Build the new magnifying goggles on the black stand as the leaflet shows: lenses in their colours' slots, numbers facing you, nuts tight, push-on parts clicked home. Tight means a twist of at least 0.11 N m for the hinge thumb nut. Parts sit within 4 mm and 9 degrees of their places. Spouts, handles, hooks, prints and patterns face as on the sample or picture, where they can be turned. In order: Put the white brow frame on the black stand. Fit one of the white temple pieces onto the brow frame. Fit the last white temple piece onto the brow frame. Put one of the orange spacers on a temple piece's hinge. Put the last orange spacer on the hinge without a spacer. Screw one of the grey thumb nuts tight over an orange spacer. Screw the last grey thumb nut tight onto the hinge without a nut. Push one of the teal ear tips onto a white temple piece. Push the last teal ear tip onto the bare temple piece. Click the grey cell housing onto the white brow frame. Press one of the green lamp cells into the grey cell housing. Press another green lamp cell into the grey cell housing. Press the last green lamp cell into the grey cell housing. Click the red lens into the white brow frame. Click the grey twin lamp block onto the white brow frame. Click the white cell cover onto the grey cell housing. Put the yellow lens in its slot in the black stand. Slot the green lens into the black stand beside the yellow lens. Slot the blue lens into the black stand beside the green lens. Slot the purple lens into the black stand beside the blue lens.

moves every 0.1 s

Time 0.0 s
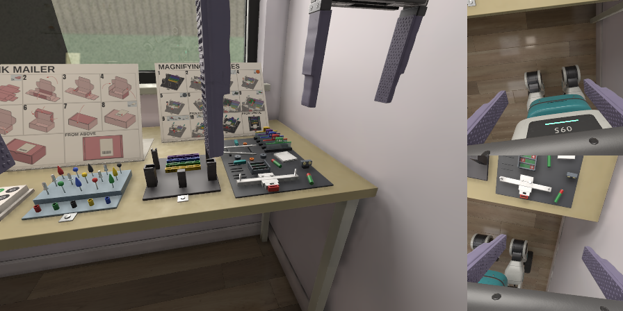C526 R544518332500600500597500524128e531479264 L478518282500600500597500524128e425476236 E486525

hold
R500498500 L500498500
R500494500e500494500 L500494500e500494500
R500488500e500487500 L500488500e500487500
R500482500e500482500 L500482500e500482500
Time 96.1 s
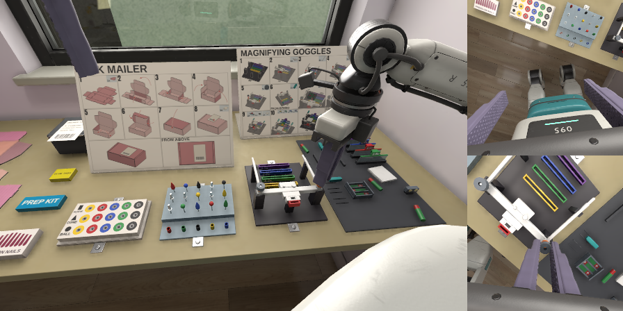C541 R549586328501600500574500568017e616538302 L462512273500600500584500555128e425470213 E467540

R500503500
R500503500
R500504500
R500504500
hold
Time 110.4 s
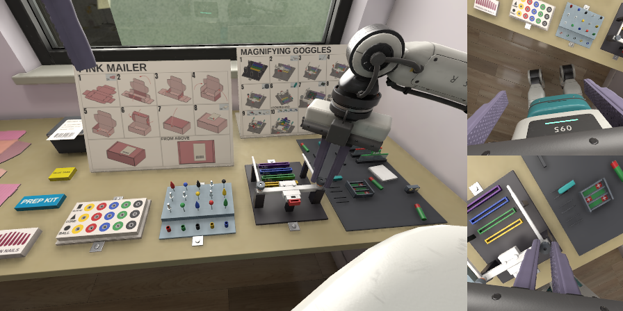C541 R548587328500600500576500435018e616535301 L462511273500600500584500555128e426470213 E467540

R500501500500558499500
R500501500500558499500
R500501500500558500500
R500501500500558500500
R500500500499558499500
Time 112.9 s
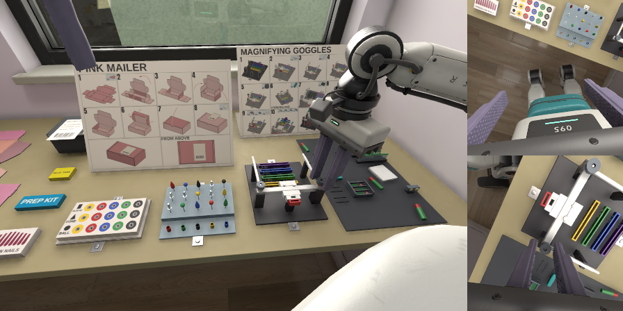C541 R549587328501600500448501585028e616535301 L462511273500600500584500555128e426470213 E467540

R500500500499442501500
R500500500499442501500e500503502
R500500500500442500500
R500500500500442500500
R500500500500442500500
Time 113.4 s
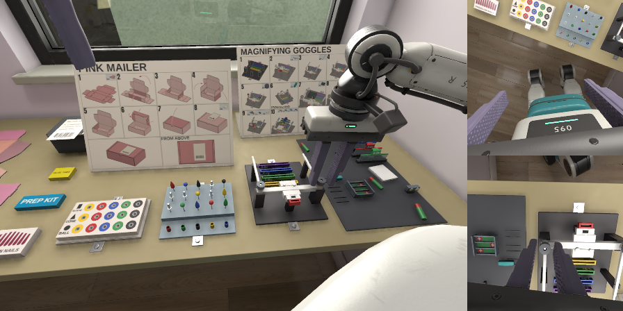C541 R548587328501600499400501493028e616536301 L461511273500600500584500555128e426470213 E467540

R500500500500442501500
R500500500500442501500
R500500500500442500500
R500500500500442500500
R500500500499442500500
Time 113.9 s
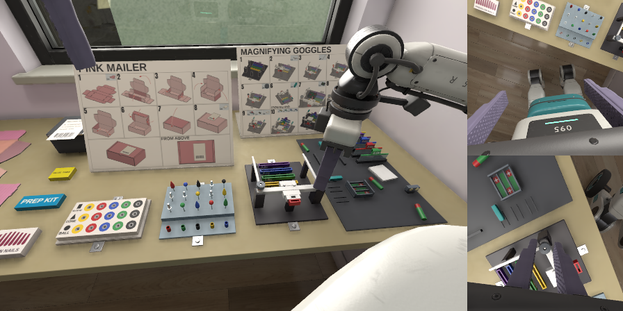C541 R548587328500600500461500408028e616535301 L462511273500600500584500555128e426470213 E467540

R500500500499442500500
R500500500500442501500
R500500500500442501500
R500500500500442500500
R500501500500442500500
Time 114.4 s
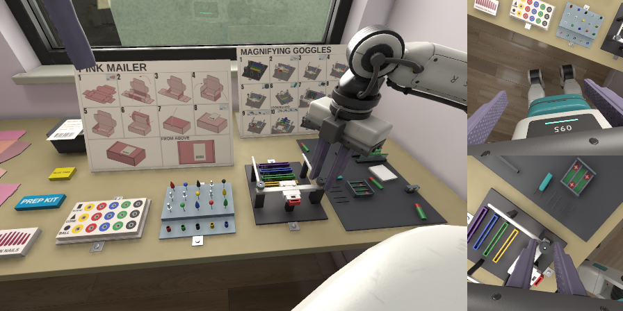C541 R548587328500600500564500423028e616535301 L462511273500600500584500555128e426470213 E467540

R500500500499442500500
R500500500499442500500
R500500500500442500500
R500500500500442500500
R500500500500442500500
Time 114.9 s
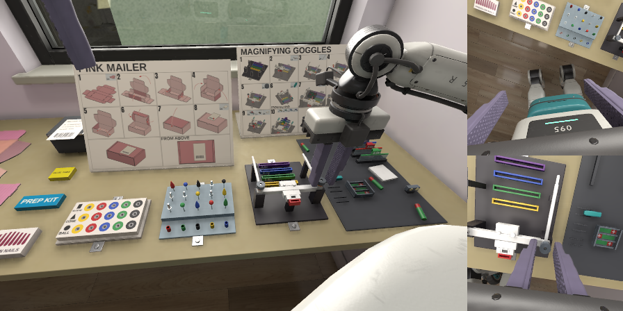C541 R548587328501600499597500522028e616536301 L462511273500600500584500555128e426470213 E467540

R500500500500443501500
R501500500500447500472
R500500500500466500500
hold
R500500500500498500500
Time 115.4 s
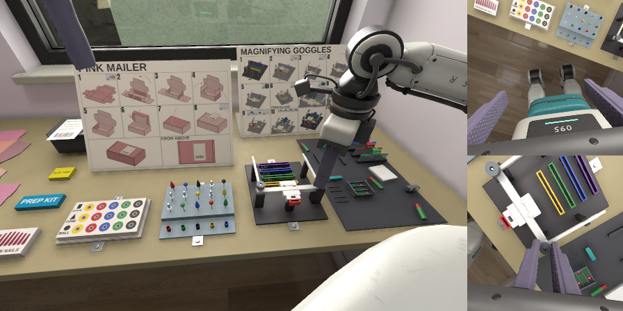C541 R548587328500600499557500582018e616535301 L461511273500600500584500555128e426470213 E467540

hold
hold
R500500500500520500500
R500500500500539500500
R500500500500546500500
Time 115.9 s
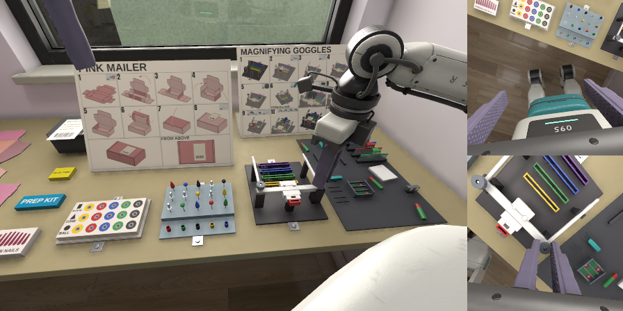C541 R548587328500600499572500569018e616535301 L461511273500600500584500555128e426470213 E467540

R500500500500546500500
R500500500500546499500
R500500500500546499500
R500500500500546500500
R500501500500545500500
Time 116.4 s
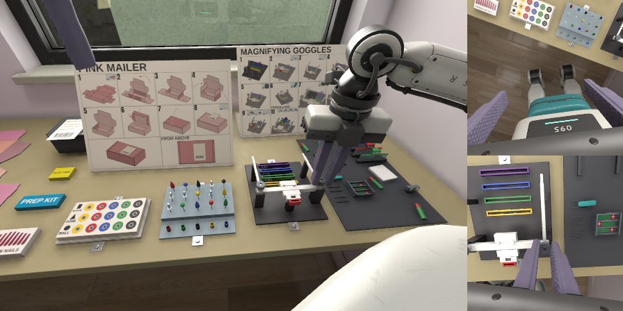C541 R548587328500600499599500489018e616535301 L462511273500600500584500555128e426470213 E467540

R500500500500543499500
R500500500500542499500
R500501500500541499500
R500501500500540500500
R500501500500540500500
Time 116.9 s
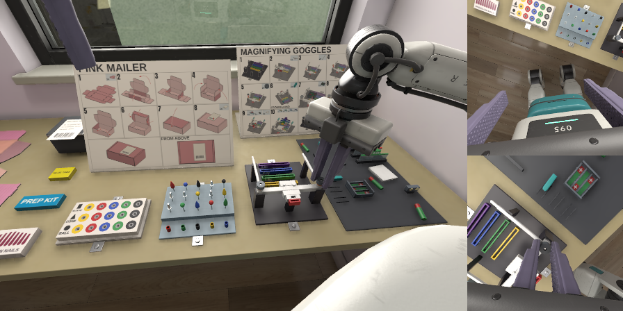C541 R548587328500600500555500416018e617534300 L462511273500600500584500555128e426470213 E467540

R500501500500541499500
R500500500500541499500
R500500500500540499500e499504503
R500501500500541499500
R500501500500539500500
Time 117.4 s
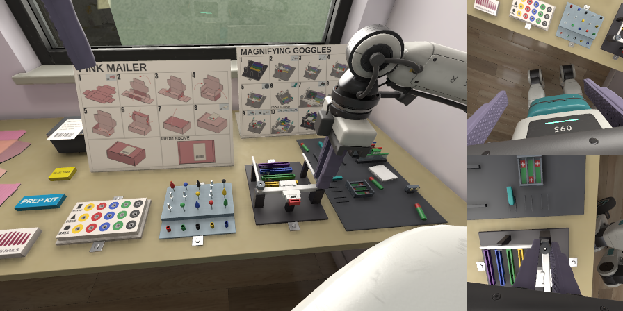C541 R548587328501600500482500402018e616535301 L461511273500600500584500555128e426470213 E467540

R500501500500530500500
R500500500500520500500
R500500500500516500500
R500500500500515500500
R500500500500500500500
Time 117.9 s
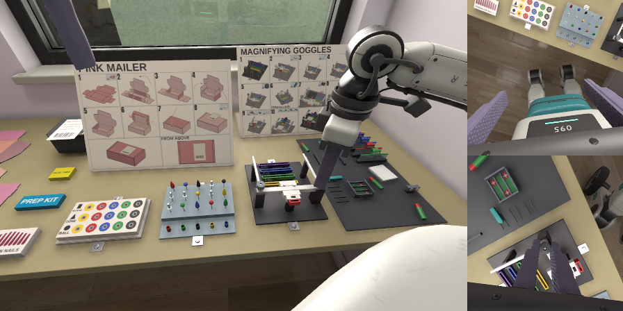C541 R548587328500600500445500416018e616535301 L461511273500600500584500555128e426470213 E467540

hold
hold
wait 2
R500500499500499500510
R500500499500499500509
hold
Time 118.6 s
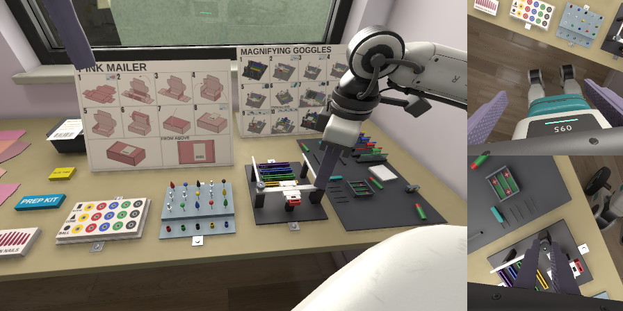C541 R548587328500600500448500414018e617534300 L462511273500600500584500555128e426470213 E467540

hold
hold
hold
R500493500500501500500
R501486501500505500500
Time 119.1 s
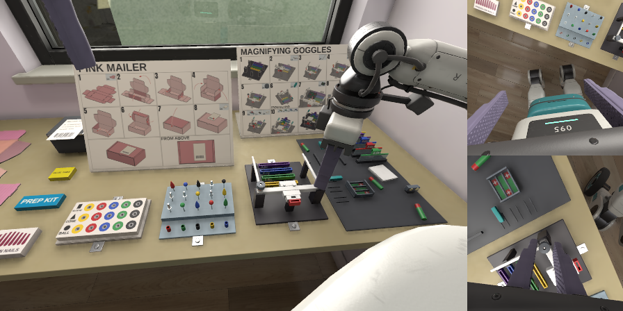C541 R549585328500600500448500415027e616535301 L462511273500600500584500555128e426470213 E467540

R504484504500516500500
R508485507500528500500
R510490509500535500500
R511496510500538500500
R510499510500539499500
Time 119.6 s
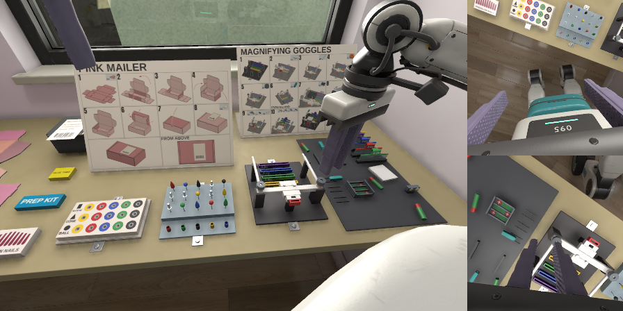C541 R553580332500600500413500451027e617533299 L462511273500600500584500555128e426470213 E467540

R510500510500539499500
R510500510500538500500
R511500510501538500495
R511500510501539500500
R510501510500539500500
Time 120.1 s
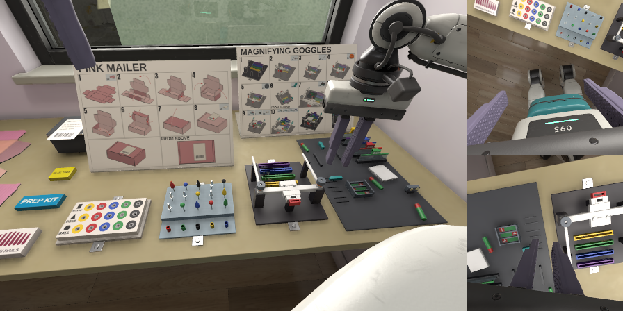C541 R558580337500600500403500522022e619528296 L462511273500600500584500555128e426470213 E467540

R510502510500539500500e501497497
R510503510500539499500
R511504510500539499500
R511506509500538500500
R510511509501538500500
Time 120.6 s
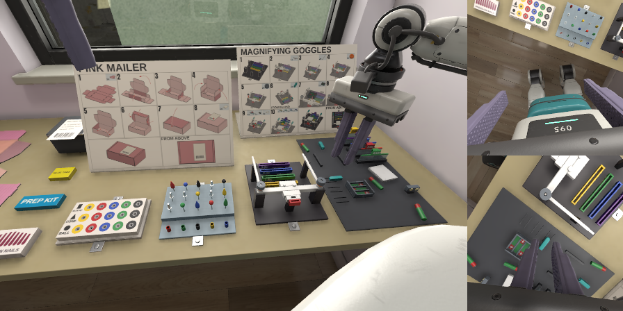C541 R565583343500600499449501586022e619526294 L462511273500600500584500555128e426470213 E467540

R509517509501537500500
R508526507500528500500
R505533505500518500500
R502529502500509500500
R500519500
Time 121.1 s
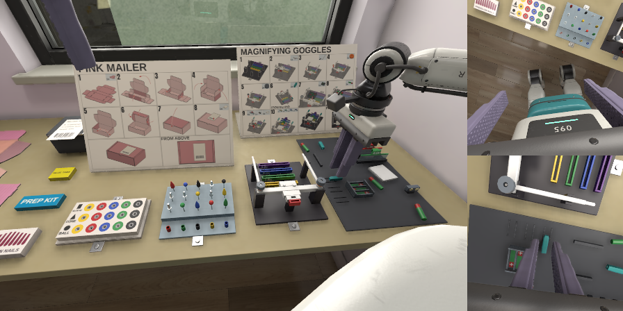C541 R567596346500600499485501599022e620523292 L461511273500600500584500555128e426470213 E467540

R500509500
hold
hold
hold
R500505501501501499500
R500511501501502499500
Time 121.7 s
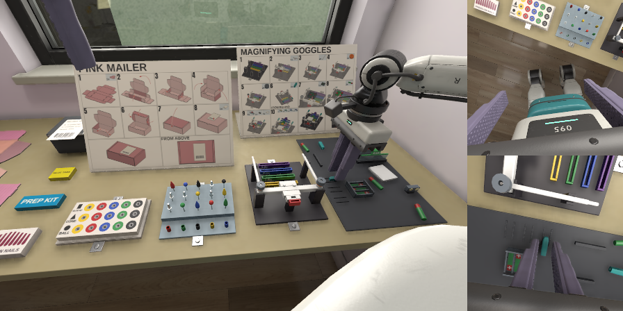C541 R567600346500600500486500599022e620523293 L461511273500600500584500555128e426470213 E467540

R500513500
R500511500
R500506500
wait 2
R500500500500500500478
hold
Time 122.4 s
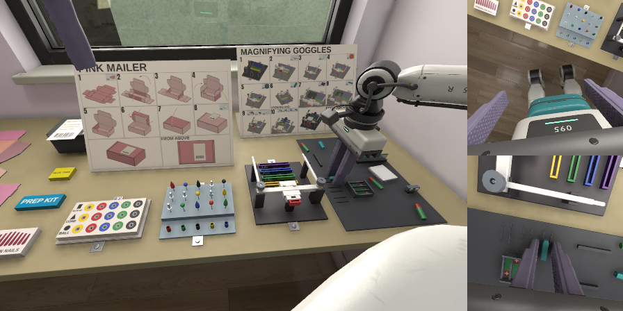C541 R568604346501600500487500599022e619524293 L462511273500600500584500555128e426470213 E467540

hold
hold
hold
hold
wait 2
R500492500
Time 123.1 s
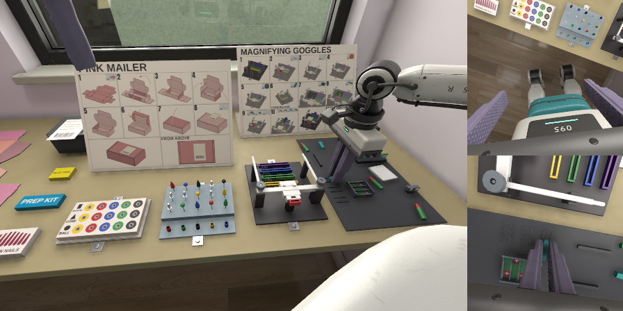C541 R568603346501600500487500599009e619524293 L462511273500600500584500555128e426470213 E467540

R500482500
R499469500500498500500
R497462501500493500500
R492464502500480500500
R486472503499468500500
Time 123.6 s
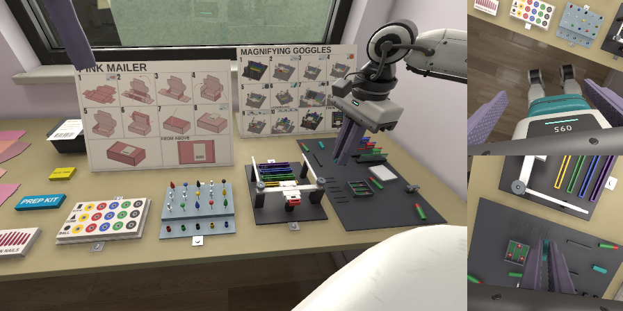C541 R565586347500600501466499594009e619525294 L461511273500600500584500555128e426470213 E467540

R483482504499461500500
R483490505500459500500
R483495504500459500500
R483498504500460500500e482534525
R483500505500460500500e482523521
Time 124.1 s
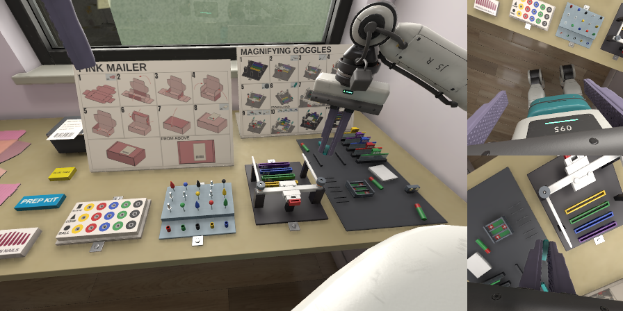C541 R557582349500600500414500551009e612543307 L461511273500600500584500555128e426470213 E467540

R482500505500459500500e484512517
R482500504500459500500e485505515
R483500504500459500500e488501512
R483500505500459500500e489499511
R483500505501459500500e488498511
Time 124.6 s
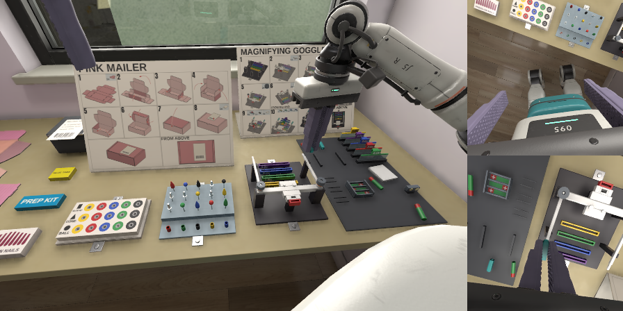C541 R546581352501600500405501468009e604546315 L461511273500600500584500555128e426470213 E467540

R482500504500459500500e489499510
R483500504500459501500e489500509
R483500505500459501500e487499510
R483501505500459500500e486501510
R483500504500460500500e486496510
